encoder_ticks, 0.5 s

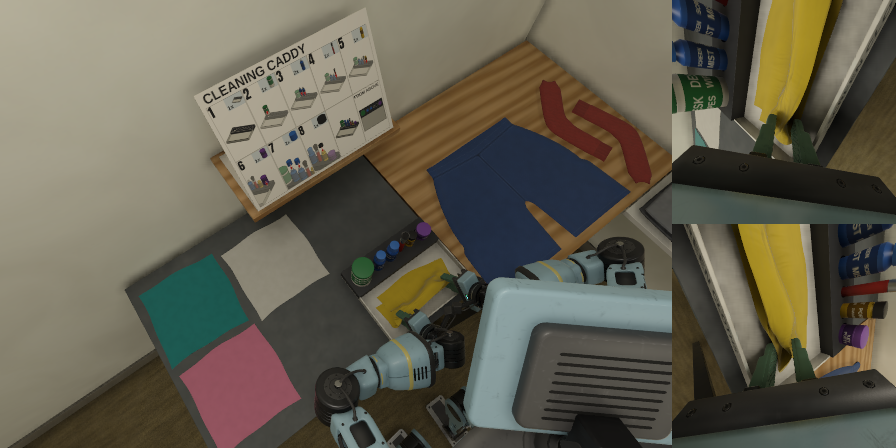R joints 68 61 -83 134 9 -71 -7, 425 -237 37, 65 4 -76, 76 3 65, 22. L joints 95 1 -109 105 28 -95 25, 421 -56 36, 64 2 -77, -77 -3 -64, 22. Torso joints 416. Base. Camera 369 233 1210, 32 -24 -92, -60 -80 0
2826,2741,1099,3572,2146,1236,1963,22,3125,2055,808,3246,2364,965,2337,22,416,0,0,2048

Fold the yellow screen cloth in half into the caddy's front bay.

2836,2752,1109,3612,2184,1200,1960,22,3133,2054,830,3276,2395,934,2331,22,416,0,0,2048
